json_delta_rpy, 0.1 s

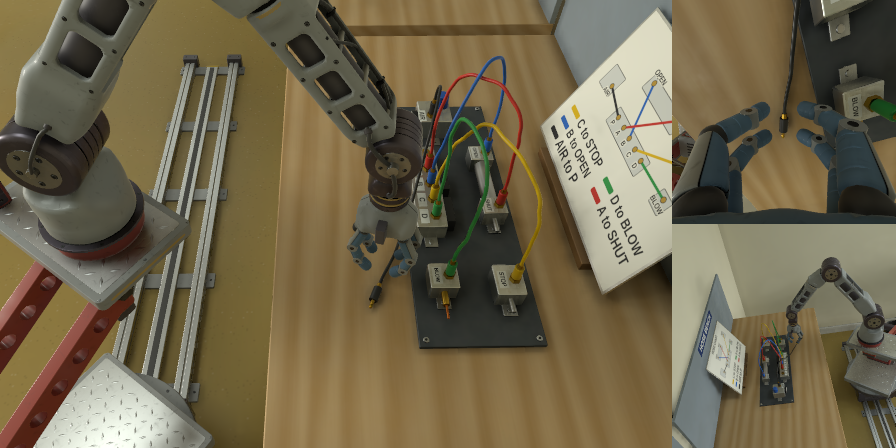R 498 -455 69, -1 -2 -100, 31 -95 2, 30, tips 19 -23 147, 18 23 147, -18 23 147, -18 -23 147. Base. Camera 18 -694 828, 51 36 -78, 58 -82 0

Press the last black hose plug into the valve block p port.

{"arm": {"position": {"x": -0.4, "y": -0.1, "z": -1.3}, "rotation": {"roll": 0.0, "pitch": 0.0, "yaw": -0.2}}}
